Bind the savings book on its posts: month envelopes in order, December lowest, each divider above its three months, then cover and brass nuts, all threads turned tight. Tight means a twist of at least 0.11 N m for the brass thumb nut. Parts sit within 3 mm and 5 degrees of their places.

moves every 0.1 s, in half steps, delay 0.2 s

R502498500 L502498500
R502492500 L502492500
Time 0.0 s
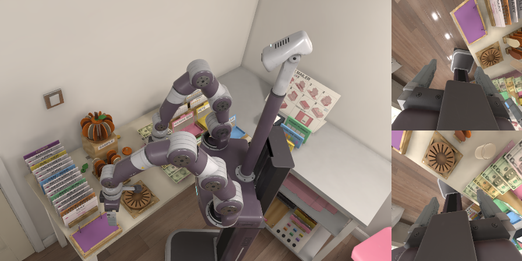C545 R492784491499600500497500600094e526667499 L457774410500600500497500600094e512675411

R502478500e500482500 L502478502e500482500
R502464502e498464500 L502462502e500464500
R502456502e498458500 L502454500e500456500
R502456500e500458500 L504456499e500458500
R502462500e496462499 L504464499e496462501
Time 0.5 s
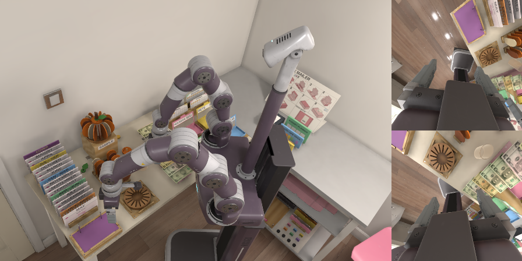C545 R492777491499600500497500600094e527660499 L457766410500600500497500600094e512668411

R502478500e491474497 L502478502e496474501
hold
hold
hold
hold
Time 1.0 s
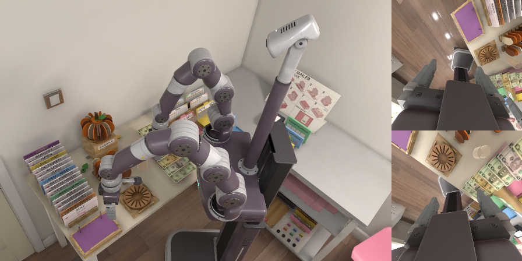C545 R492772491499600500497500600094e525655498 L457762410500600500497500600094e512662411

R503496504 L506498497500498500460
R498494523 L517506491500490500460
R493492542 L531516482500482500460
R492490562 L544524474500474500460
R493490576 L553526469500466500475
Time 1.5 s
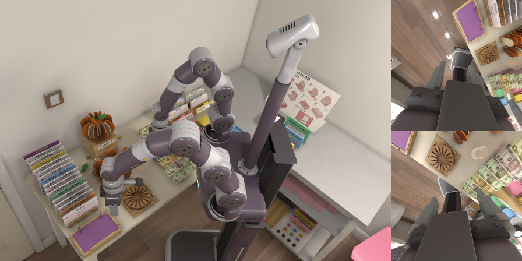C545 R491771495500600500497500600094e526654501 L460764408500600500490500600036e513662410

R498490584 L561528465500464500500
R504488584 L561530465500464500500
R510488583 L559532466498464500500
R514490583 L559530464498464500500
R520490582 L559530464500464500500
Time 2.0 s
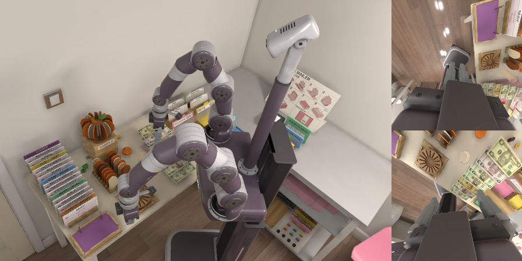C545 R491768517499600499497501600094e528653511 L475772399500600500458500591011e517660405

R526490581 L557530464500464500500
R532490578502500500500 L550530461500466498500
R536490577 L544530460500466498500
R541490574 L544532458498464500500
R547490571 L547532457498464500500
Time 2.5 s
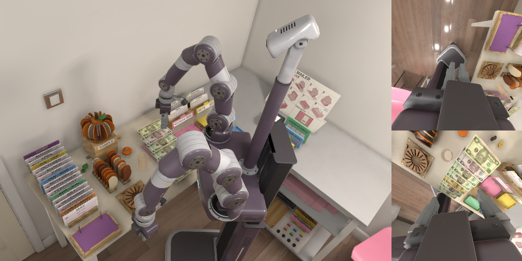C545 R498766538499600499497501600094e533653520 L489781388500600501430499571011e518662397

R550490568 L556530462498464500500
R554490566502498500500 L565530464500466500500
R561488562 L570530468500466500500
R562488556 L570530472498466498500
R550490542 L557524478498472498500
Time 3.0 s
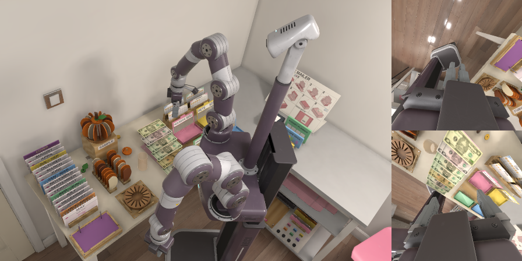C545 R511763556499600499496501600094e540652526 L505790378499600501410499543011e520666386

R535494528 L538516485500482500500
R519496515 L519506493500490500500
hold
hold
hold
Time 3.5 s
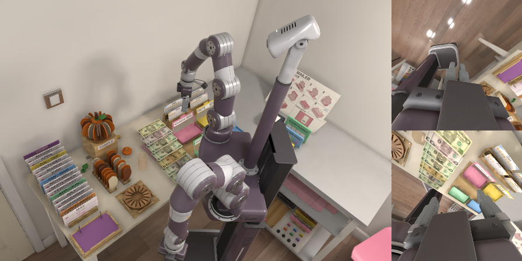C545 R519762563499600500496500600094e543651527 L514794374500600500404500528011e522668380

hold
B506500494
L502500500 B517499483
B528497471
B539495461
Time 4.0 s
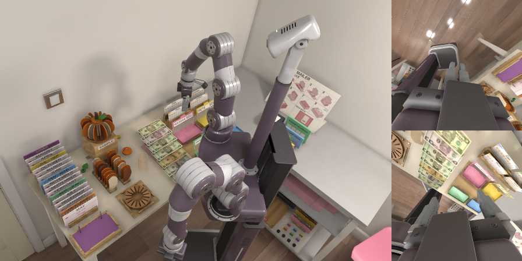C545 R520761564499600500498500600094e541651528 L510794376499600500405499531011e516668382

B548494452
B554493445
B559493441
B562492438
B561492437
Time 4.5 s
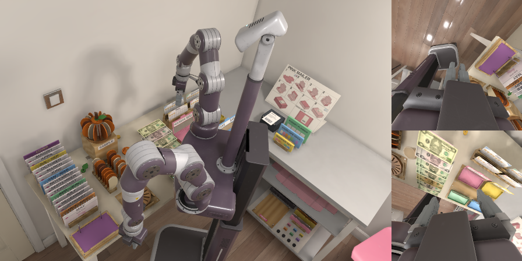C545 R512762576500600500517500599094e528651537 L467794393500600500412500548011e476668397

B559492439
B555493444
B548494451
B540495459
B530497469
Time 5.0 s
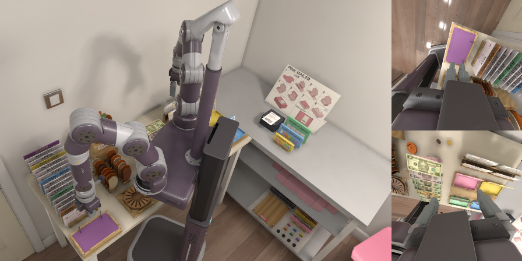C545 R508762592500600500538500592094e515651549 L423795424500600500425500566011e434668425

B519498481
B507499492
hold
hold
hold
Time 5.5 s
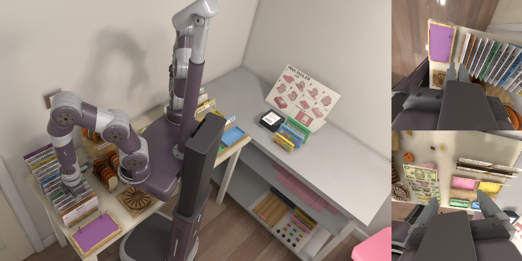C545 R508762597500600500544500590094e512651553 L413794434500600500430500571011e423668435

hold
hold
hold
hold
hold
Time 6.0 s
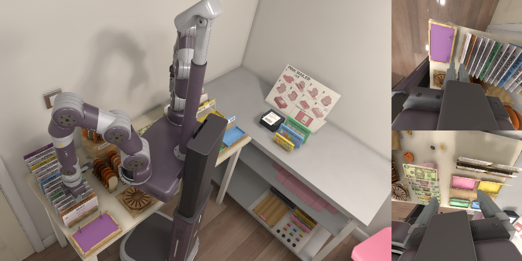C545 R508762597500600500544500590094e512652554 L413794434500600500430500571011e423668435

Re500502500 L488502520e481502518
L469508545500502500500
L456522563
L452538571
L457558565500502503500
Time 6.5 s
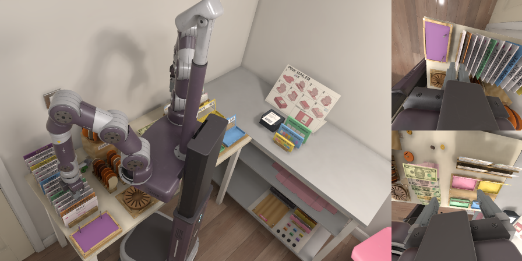C545 R508762596500600500544500590094e512652554 L407797442500600500430500572011e417671442

Re500502500 L464572551e443570547
L477570529e454568532
L489558511e468558515
L497532502501502502500e484534505
Le496510501
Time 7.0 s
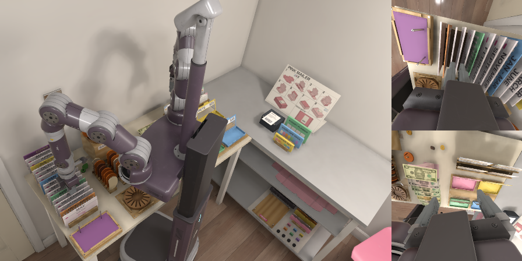C545 R508762597500600500544500590094e512652553 L399815454500600500431500572011e405688453

L502500499
hold
L502502499
L499516498
L498530497
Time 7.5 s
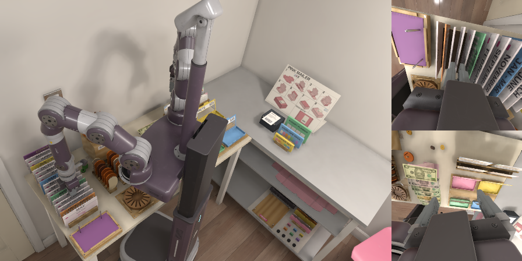C545 R508762597500600500544500590094e512652553 L399816454499600500431500573011e404690453

L499532498
L502528499
L503520498
L502510499500500500489
L503504500
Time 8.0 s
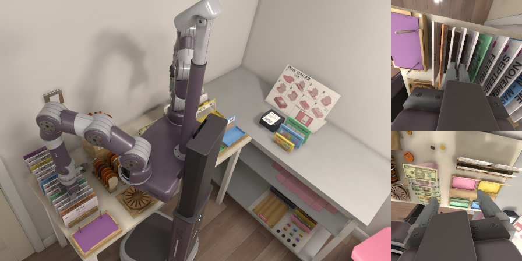C545 R508762597500600500544500590094e512652553 L399824454499600500431500573011e400697453

L502502499
L502504499
hold
hold
L502486499
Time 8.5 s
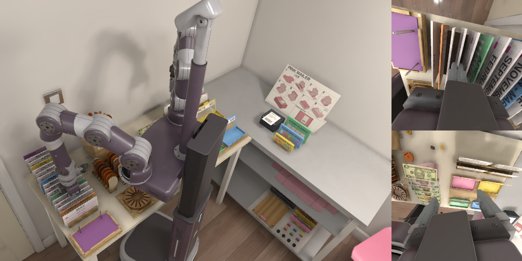C545 R508762597500600500544500590094e512652553 L399825454499600500431500573003e400698453

L502464499
L502442499
L503426498
L502416499
L500414500
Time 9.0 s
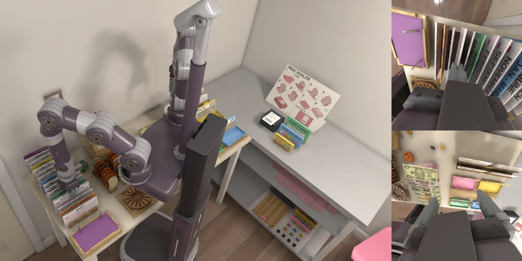C545 R508762597500600500544500590094e512652553 L399813454499600500431499573003e405687452

L497424500501500507500
L489434499502498516500
L485442497504498525500
L482448494503500533500
L482456486503500536500
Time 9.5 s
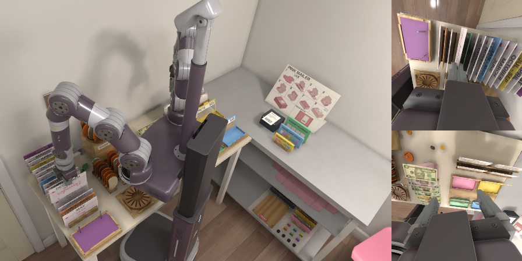C545 R508762597500600500544500590094e512652553 L396793454487599502431490572003e419669450

Re500498500 L481464479501500537500e536482481
Re500496500 L480472472501500537500e534496478
Re500498500 L482480468503500539500e519508475
Re500498500 L487488464503500539500e498520468
L489494460503500539500
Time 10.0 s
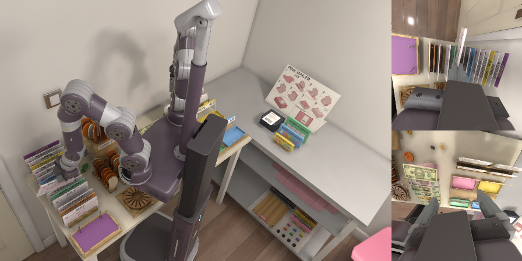C545 R508762597500600500544500590094e512652553 L391784448454588504440465572003e428665445

L495500458504500538500
L501506456507500538500
L508514458511502537500
L517520461517506535500
L527524466522508531500
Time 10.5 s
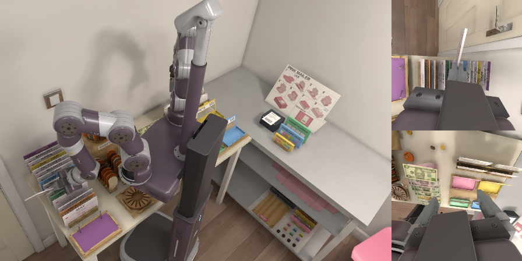C545 R508762597500600500544500590094e512652553 L391786437426567510457442569003e422680427

L534526476527510525500
L542528485531512519500
L547530491532514515500
L553532496533518510500
L557532498532520502500
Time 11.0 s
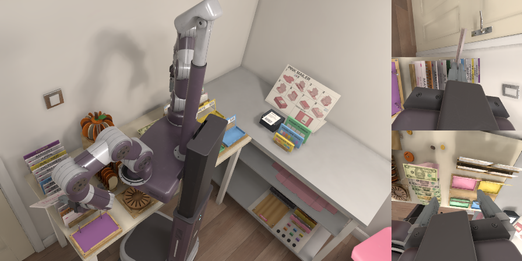C545 R508762596500600500544500590094e512652553 L400793431416543532478418554003e435705391

L562536494532520498500
L567540491532522495500
L573546483531522494500
L577552472529522492500
L576556458525518493500
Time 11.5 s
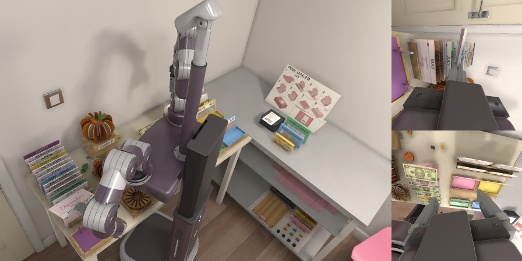C545 R508762596500600500544500590094e512652553 L418804428424529558486405529003e459722374

L570556450519514495500
L554548455512510496500
L533534464505506496500
L514518479
hold
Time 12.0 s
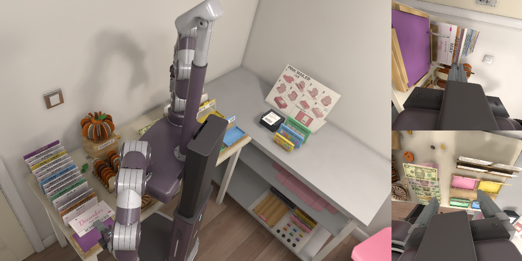C545 R509762596500600500544500590094e512652553 L435817417432520570486402515003e475737370

hold
L497498500500500500500
hold
hold
L498504501
L498510501
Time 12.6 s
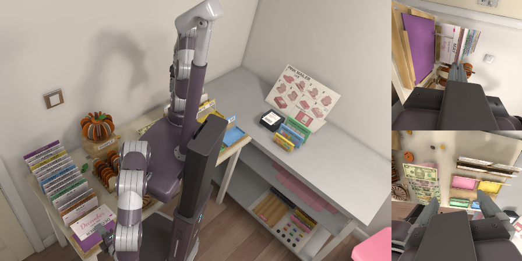C545 R509762596500600501544500590094e512652553 L435818416432521571486402515003e475737370

L500510503
L500510503498500501500
L500510503
L500510503
L500510503
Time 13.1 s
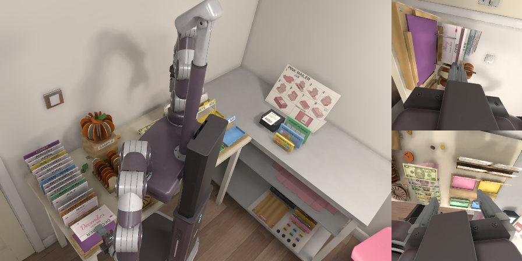C545 R509762596500600501544500590094e512652553 L435820416432521571486402515003e476740370

L500510500
L500510500
L498510501
L498510501
L498512501
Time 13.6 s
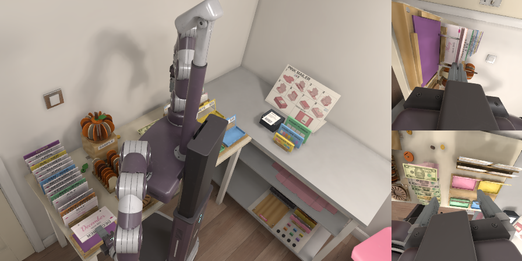C545 R509762596500600501544500590094e512652553 L435823416432520571486402515003e476743370

L500512500
L500510500
L498510501
L500510503
L500510503
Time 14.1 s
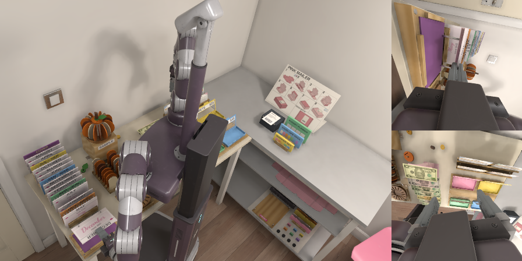C545 R509762596500600500544500590094e512652553 L435827416432520570486402515003e475747371

L500510500
L500510500
L498510501
L498510501
L498510501
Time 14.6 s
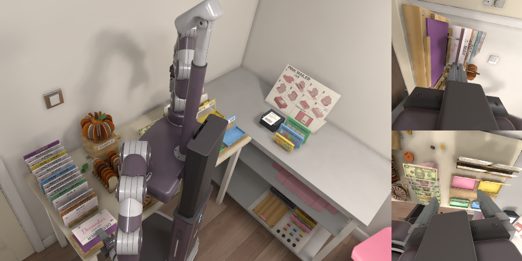C545 R509762596500600500544500590094e512652553 L435830416432521570486402515003e475750372

L501510502
L501510502
L498510501
L498510501
L498510501
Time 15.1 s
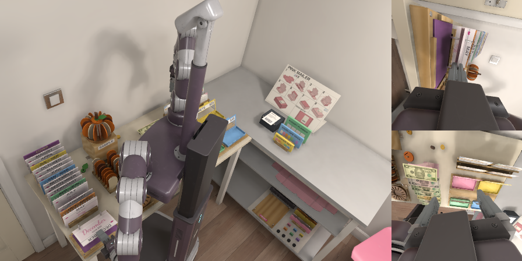C545 R509762596500600500544500590094e512652553 L435833416432521571486402515003e475753373

L500510500
L500510500
L500512503
L500512503
L498510501
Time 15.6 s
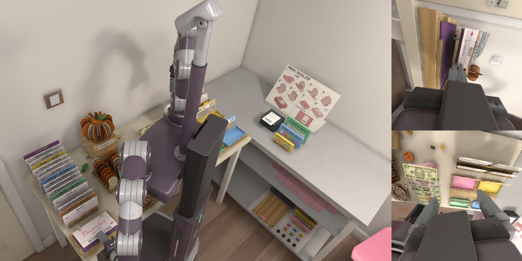C545 R509762596500600500544500590094e512652553 L435836416432520570486402515003e475756374

L500510500500500500510
L500506500500500500509
hold
hold
hold
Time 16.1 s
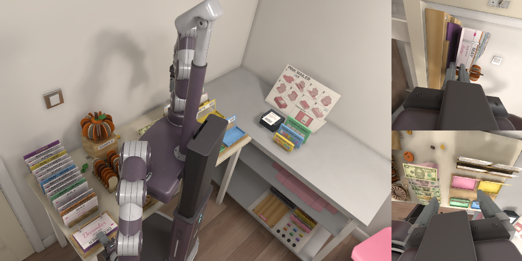C545 R509762596500600501544500590094e512652553 L435838416432520571487402515012e475758375

hold
L508498494
L516496485
L519492479
L518488484
L501476504499500498500
L478460527496498498500
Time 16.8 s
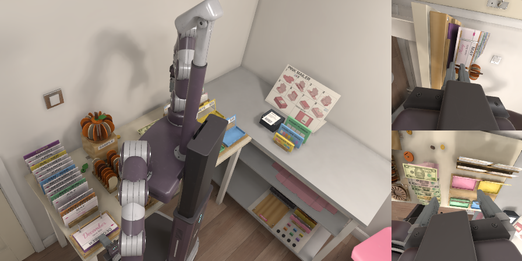C545 R509762596500600501544500590094e512652553 L439837412432520570487402515012e479757374

L453436547490494500500
L435418559484490502500
L422414556478486505500
L413416548472480507500
L413424535467478506500
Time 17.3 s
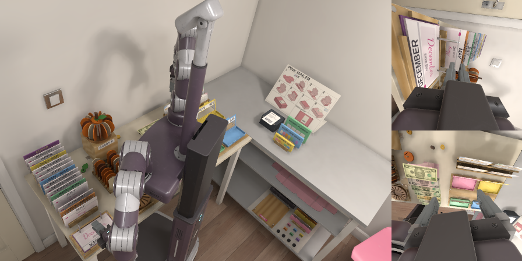C545 R509762596500600501544500590094e512652553 L425819424427528562486405526012e468737372

Re500498500 L416432526463476501500e395416555
L421442522460476498500
L428452521459478494500
L437460530463482486500
L442466543466486476500
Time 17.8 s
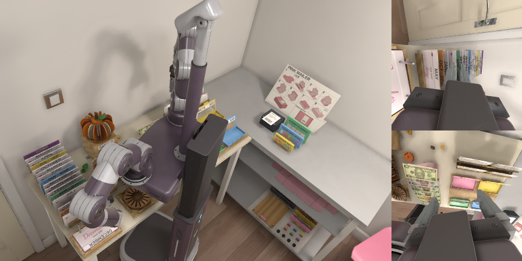C545 R508762596500600501544499590094e512652554 L403802432418546533476419554012e436713389

L450474560471492470500
L462484574479496463500
L474494577485498458500
L483504575489498457500
L489512567492498455500
